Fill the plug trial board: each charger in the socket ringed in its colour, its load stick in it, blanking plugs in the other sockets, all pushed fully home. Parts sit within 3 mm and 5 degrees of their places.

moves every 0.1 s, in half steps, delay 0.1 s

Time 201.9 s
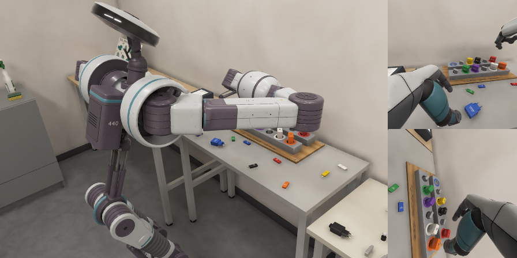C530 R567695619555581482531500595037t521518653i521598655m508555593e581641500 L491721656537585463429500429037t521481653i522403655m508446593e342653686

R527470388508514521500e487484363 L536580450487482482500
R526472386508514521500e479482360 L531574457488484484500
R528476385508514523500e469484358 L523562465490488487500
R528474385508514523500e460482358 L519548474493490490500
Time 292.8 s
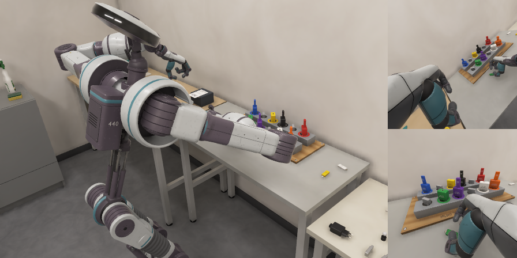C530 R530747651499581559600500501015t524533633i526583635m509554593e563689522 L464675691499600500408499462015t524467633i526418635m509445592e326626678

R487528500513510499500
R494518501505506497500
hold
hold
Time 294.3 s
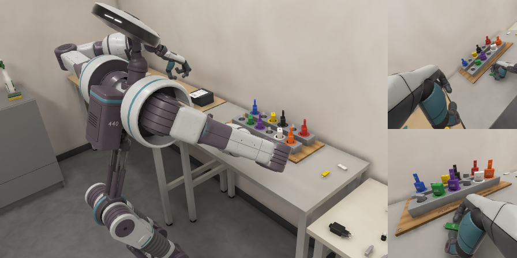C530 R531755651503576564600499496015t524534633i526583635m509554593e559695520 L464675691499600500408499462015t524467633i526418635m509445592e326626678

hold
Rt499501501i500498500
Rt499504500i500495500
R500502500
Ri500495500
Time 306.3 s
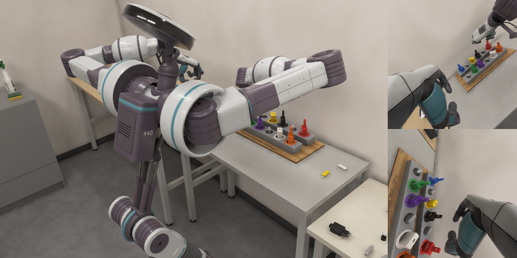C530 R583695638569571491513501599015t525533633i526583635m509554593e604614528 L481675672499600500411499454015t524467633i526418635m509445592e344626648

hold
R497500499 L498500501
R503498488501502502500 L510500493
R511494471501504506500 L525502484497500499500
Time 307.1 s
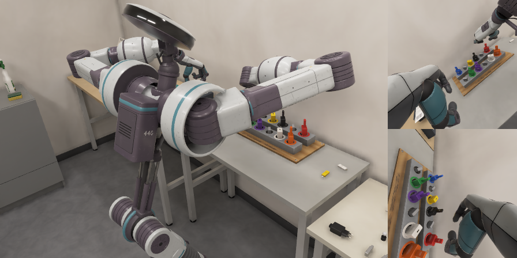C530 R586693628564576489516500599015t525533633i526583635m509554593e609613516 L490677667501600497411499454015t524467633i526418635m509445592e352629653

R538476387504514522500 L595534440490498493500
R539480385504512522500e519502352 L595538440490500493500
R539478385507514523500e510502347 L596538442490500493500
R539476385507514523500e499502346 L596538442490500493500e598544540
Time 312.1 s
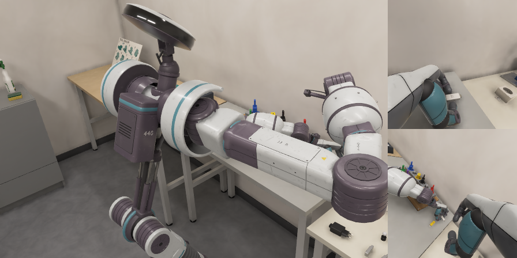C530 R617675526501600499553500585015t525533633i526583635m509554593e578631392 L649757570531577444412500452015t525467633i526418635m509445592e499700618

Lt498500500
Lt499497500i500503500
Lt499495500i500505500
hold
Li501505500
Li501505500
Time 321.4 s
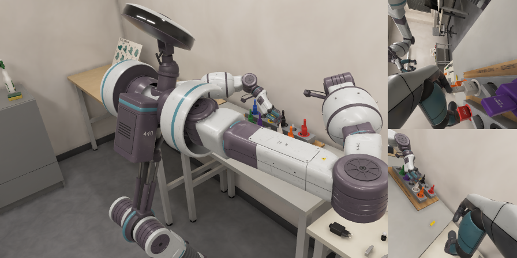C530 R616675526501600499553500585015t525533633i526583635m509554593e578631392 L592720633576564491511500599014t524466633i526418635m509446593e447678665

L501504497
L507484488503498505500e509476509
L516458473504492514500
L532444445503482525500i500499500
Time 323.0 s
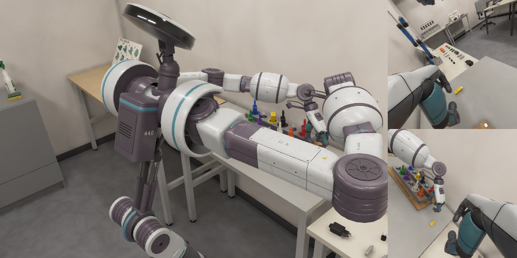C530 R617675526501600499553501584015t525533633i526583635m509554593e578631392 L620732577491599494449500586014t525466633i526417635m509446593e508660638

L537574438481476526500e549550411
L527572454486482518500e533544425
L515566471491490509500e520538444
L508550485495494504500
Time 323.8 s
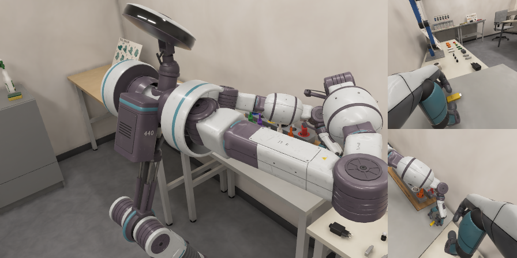C530 R617675527501600499553500585015t525533633i526583635m509554593e578631392 L627752563474594478436500577014t525466633i526417635m509446593e521674613

hold
hold
hold
L505502496
L509506491500498500500
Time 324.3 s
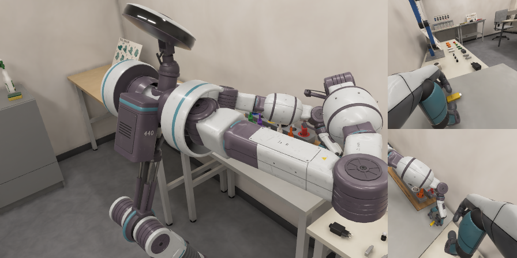C530 R617675527501600499553500585015t525533633i526583635m509554593e578631392 L627752563474594478436500577014t525466633i526417635m509446593e521674613

L508518489
L506526495
L503526496
L502518499
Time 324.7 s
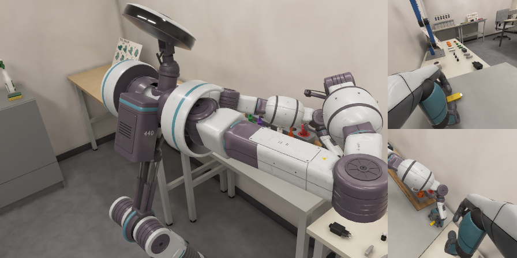C530 R617675526501600499553500584015t525533633i526583635m509554593e578631392 L629756561474594478435500576014t525466633i526417635m509446593e522676610

L500510500
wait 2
Lt499500500
hold
Lt499498500i500503500
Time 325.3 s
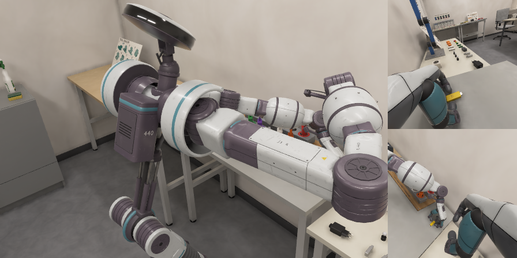C530 R617675527501600499553500585015t525533633i526583635m509554593e578631392 L629757561474594478435500576014t525466633i526417635m509446593e522677608

Lt499496500i500505500
hold
Lt500497501i501505501
Li501505501
Li501505500
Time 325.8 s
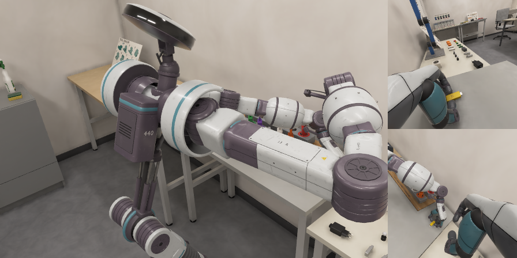C530 R617675527501600499553500585015t525533633i526583635m509554593e578631392 L629757561474594478435500576008t524463633i526422635m509446593e522677608

Lt500498500i501505500
Lt500501500i500501499
Lt500498499i500503498m500500498
Lt500496498i500505497m500501496
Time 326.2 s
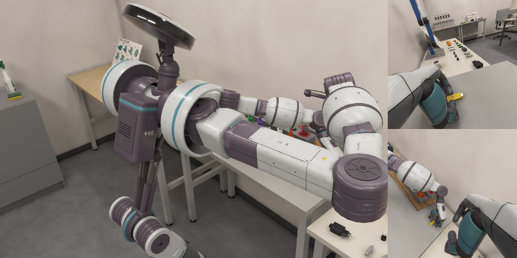C530 R617675526501600499553500585015t525533633i526583635m509554593e578631392 L629757561474594478435500576005t524462633i527427636m509446593e522677608

Lt501495498i501506497
Lt500493498i501507497m500500496
Lt500495499i501506498m500500496
Lt500497500i501504499m500500496
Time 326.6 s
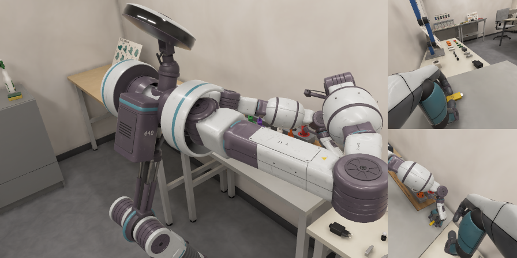C530 R617675527501600499553500585015t525533633i526583635m509554593e578631392 L629757561474594478435500576004t525461632i527427635m509447588e522677608

Lt500496499m500500496
L500500500t501495499i501505498m500500496
L500490500i501506497m500500496
L499474503m500500497
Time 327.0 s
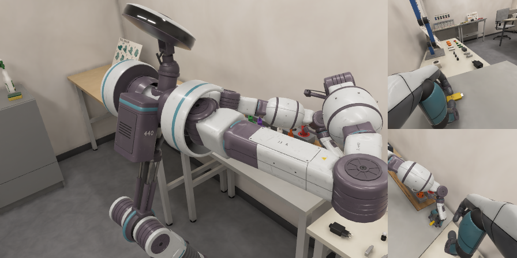C530 R617675526501600499553500585015t525533633i526583635m509554593e578631392 L629757561474594478435500576004t524461633i527427636m509446583e522677608

L497446508501500497500t500497499i500503498m500499498e492472539
L494424511502502495500t500498499m500498499e486458555
L490404525507506490500i500503499m500499500e481448568
L482402537510508489500t501497499e474446576
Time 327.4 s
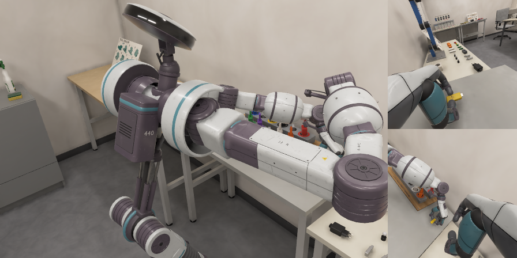C530 R617675526501600499553500585015t525533633i526583635m509554593e578631392 L629748563476595479435500576005t524461633i527427635m509445580e521672615

L479404554512510483500t501496499i501504498e466444582
L473412566515514480500t501495499i501505498m500499499e457446582
L468424579517518474500t500494498i501506497e446450583
L465436585520518471500
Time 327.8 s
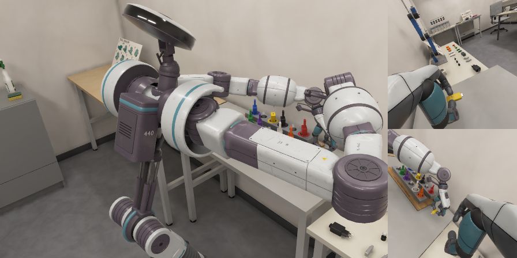C530 R617675526501600499553500585015t525533633i526583635m509554593e578631392 L625729573486598489441501581005t525461633i527428635m509445580e514661631

L462448593520520468500t500494498i501507497m500500499
L459456596520520467500t501495498i501506497
L459466601518522463500i501505498e411488575
L459472601515522462500i501505497e405496571
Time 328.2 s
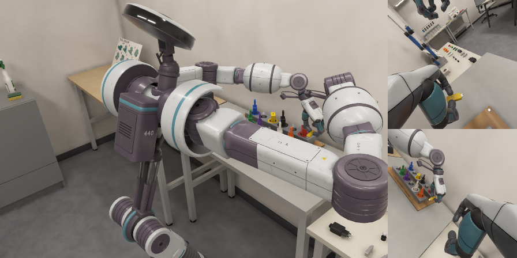C530 R617675526501600499553500585015t525533633i526583635m509554593e578631392 L618717594512599505454501589005t524461633i527428636m509444579e495653652

L458480604515522462500t501497499i501503498e402508564
L456488604514522460500m500500501e396524555
L458488608514522458500i501504498e391532546
L456492609511524457500t500497499e392542537
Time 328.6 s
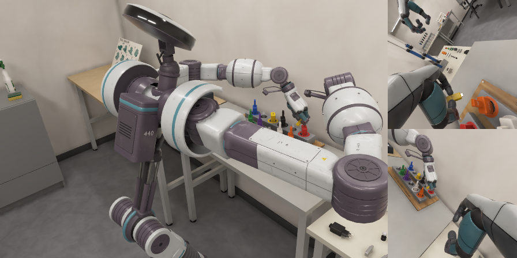C530 R617675526501600499553500585015t525533633i526583635m509554593e578631392 L611713612537592511467501594005t525461633i527427635m509444579e479655661

L456498609509524458500e394552528
L456502609506524457500t500496499i500505498e399560516
L460502612504522456500t501495498m500500499e408566506
L460506612503522454500t501494498i501506497e420570495
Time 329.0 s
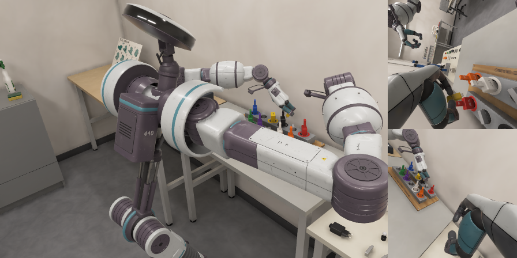C530 R617675527501600499553500585015t525533633i526583635m509554593e578631392 L603711634564576509484502599005t524461633i527427635m509444580e458665667

L459514610501524455500i501507497e436574486
L461518609499524456500e455570479
L465530600499520461500t501493498e477564475
L472536586496518464500e496554473
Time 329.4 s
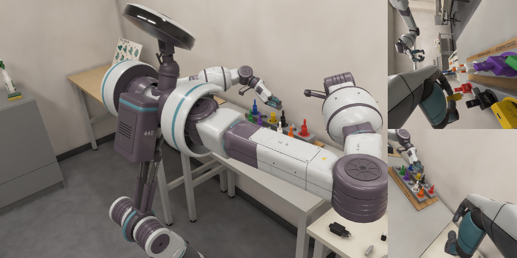C530 R617675526501600499553500584015t525533633i526583635m509554593e578631392 L595712658586550496503503600005t524461633i527428636m509444579e443681664

L481540562496514473500
L487542539497508484500
L497534517498504492500
L501524506
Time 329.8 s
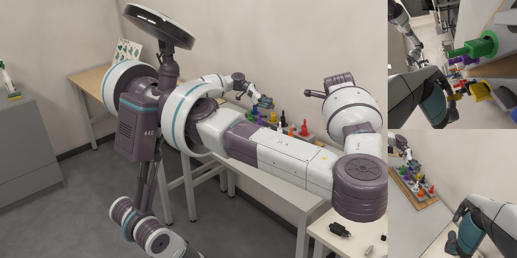C530 R617675527501600499553500584015t525533633i526583635m509554593e578631392 L591718669593536487512504599004t525461633i527428636m509444579e445687661

L502512499
Lt500496499i501505498
Lt500497499i501504498m500500501
L500502500m500500502
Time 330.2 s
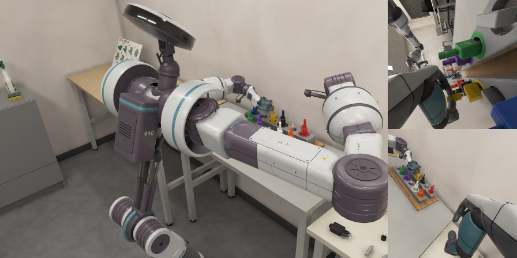C530 R617675526501600499553500585015t525533633i526583635m509554593e578631392 L591721670593534487513504599005t524461633i527428636m509444579e446689660

hold
hold
hold
L500504500502500499500
L499508498
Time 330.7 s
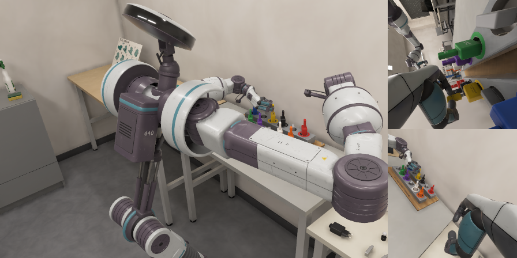C530 R617675527501600499553500585015t525533633i526583635m509554593e578631392 L591721670593534487513504599005t524461633i527428636m509444580e446689660

L499512498502498499500
L500512500m500501501
L500512500
L500512500
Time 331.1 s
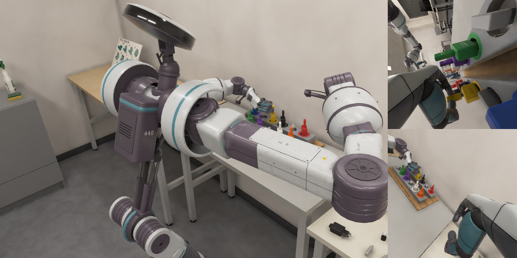C530 R617675527501600499553500585015t525533633i526583635m509554593e578631392 L591723670593534488512503599005t524461633i527428636m509445581e445690659

hold
hold
Lt501496499
hold
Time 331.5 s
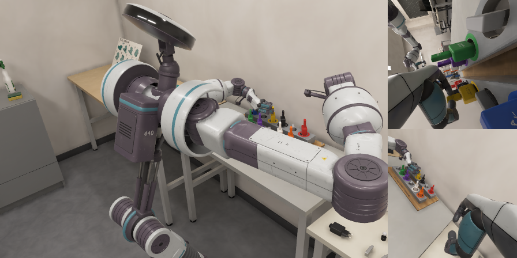C530 R617675526501600499553500585015t525533633i526583635m509554593e578631392 L591724670593534488512503599005t524461633i527428636m509445581e445691659

hold
L501502502t500498499i500502499
L501504502t500500499i500501500
Lt500501500i500499500
hold
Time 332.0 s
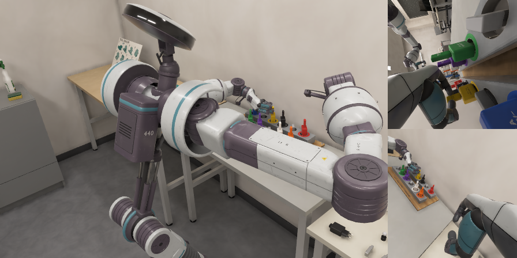C530 R617675526501600499553500585015t525533633i526583635m509554593e578631392 L591724670593534488512503599005t524462633i527427636m509445581e446691659

Lt500501500i500499499
L500498500t500502500i500498500
L500486500t500505500i499494500m500500501
L502474504503500501500t501506501i499491500m500501506e497482512
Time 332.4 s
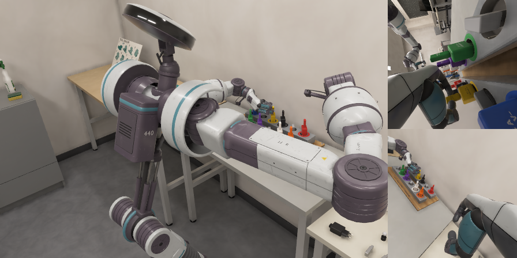C530 R617675527501600499553500585015t525533633i526583635m509554593e578631392 L591725670593534488512503599007t524463633i527426636m509445581e446691659

L506460517504500500500t500504500m500500507e503472516
L508458527506500499500t500501500m500500508
L508478532t500498500m500500506
L508502527
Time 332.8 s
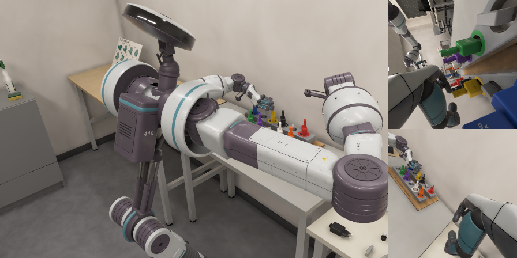C530 R617675526501600499553500585015t525533633i526583635m509554593e578631392 L592718673593534489512500599016t524468633i526417636m509446588e446686661

L505520515502500499500
L503520507502500499500
L500522500
L499524498i500501500m500500501
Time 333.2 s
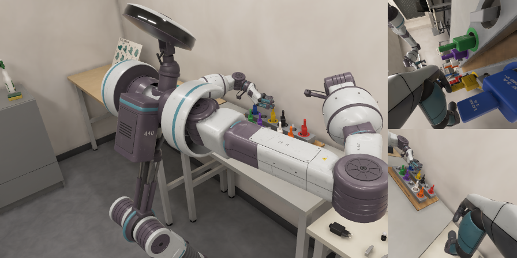C530 R617675527501600499553500585015t525533633i526583635m509554593e578631392 L593719677594534489512499599015t524466634i525416636m509446592e449686660

L499524498
Li500502500
L501522502
hold
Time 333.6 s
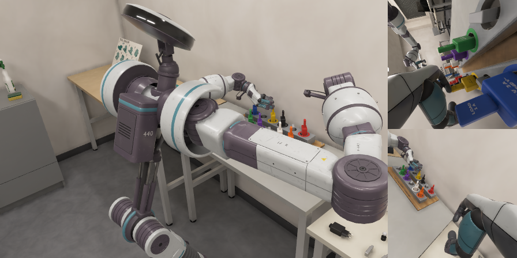C530 R616675526501600499553500585015t525533633i526583635m509554593e578631392 L593720676593534489512500599015t524466633i525416635m509446593e450687660

hold
L500510500i500502499
L498494501503498501500
L489462501504494503500e462480518
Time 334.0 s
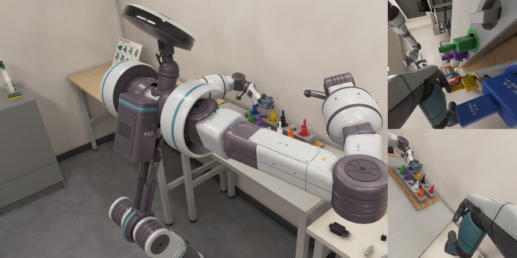C530 R617675526501600499553500584015t525533633i526583635m509554593e578631392 L593719676593535489511500599014t524466633i526417635m509446593e449687660

L475430498503486507500e435466531
L452406496502474514500e401450538
L431410490500464520500i500499501e377440540
L416418491498456523500e365422537
